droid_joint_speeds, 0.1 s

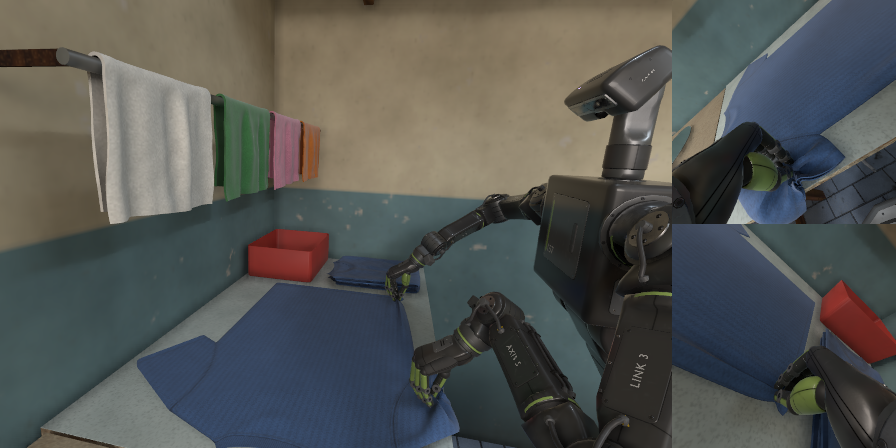R joints 42 77 -71 116 -145 44 -123, 427 -341 16, 0 0 -100, 100 5 0, 0, tips 14 40 125, 21 53 126, 3 51 125, -13 47 121, -27 49 109. L joints 26 38 -68 135 3 -97 76, 329 110 16, 0 -1 -100, -100 -6 0, 0, tips 14 -41 125, 21 -52 126, 2 -52 125, -13 -47 122, -28 -49 110. Torso joints 465. Base. Camera 386 740 487, 23 -95 -21, -97 -25 4

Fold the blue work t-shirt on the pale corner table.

[0.00, 0.00, 0.00, 0.00, 0.00, 0.00, 0.00, 1.00, 0.000, 0.000, 0.000, 0.000, 0.000, 0.000, 0.000, 0.000, 0.000, 0.000, 0.000, 0.000, 0.000, 0.000, 0.000, 0.00, 0.00, 0.00, 0.00, 0.00, 0.00, 0.00, 1.00, 0.000, 0.000, 0.000, 0.000, 0.000, 0.000, 0.000, 0.000, 0.000, 0.000, 0.000, 0.000, 0.000, 0.000, 0.000, 0.000, 0.000, 0.000, 0.00]
